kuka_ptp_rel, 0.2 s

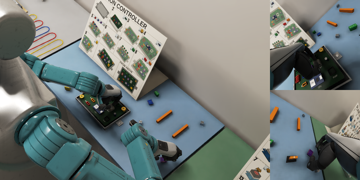R joints 38 57 -73 119 9 -86 106, 398 -304 821, 2 -2 -100, 80 -60 3, 22, tips 17 21 107, 17 73 108, 6 43 74. L joints 32 10 -65 103 -1 -93 68, 396 3 827, -9 -1 -100, -99 -5 9, 4, tips 18 -32 107, 18 -58 110, 7 -45 63. Torso joints 350. Base. Camera -57 -648 1917, 42 47 -78, 76 -65 1

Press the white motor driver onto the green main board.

R: GRIP(22.4)
L: PTP_REL {A1 0.12, A2 0.00, A3 0.12, A4 -0.17, A5 0.13, A6 0.11, A7 -0.12}
L: GRIP(0.0)
